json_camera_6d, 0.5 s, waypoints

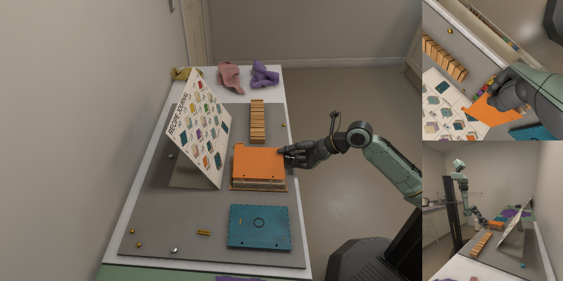R 259 44 1020, -97 2 23, 20 60 77, 0, tips 19 49 148, 30 64 150, 8 64 149, -13 45 71. Base. Camera 817, -8 -74 -67
{"arm": {"position": [0.259, 0.044, 1.020], "rotation": [0.126, -0.796, 0.592, 0.195, 0.605, 0.772], "gripper": 0.000, "thumb": [0.019, 0.049, 0.148], "index": [0.030, 0.064, 0.150], "middle": [0.008, 0.064, 0.149], "ring": [-0.013, 0.045, 0.071]}, "base": [0.000, 0.000, 0.000]}

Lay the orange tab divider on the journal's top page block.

{"arm": {"position": [0.258, 0.052, 1.015], "rotation": [0.119, -0.831, 0.543, 0.200, 0.556, 0.806], "gripper": 0.000, "thumb": [0.022, 0.070, 0.139], "index": [0.028, 0.053, 0.146], "middle": [0.007, 0.055, 0.145], "ring": [-0.013, 0.045, 0.071]}, "base": [0.000, 0.000, 0.000]}
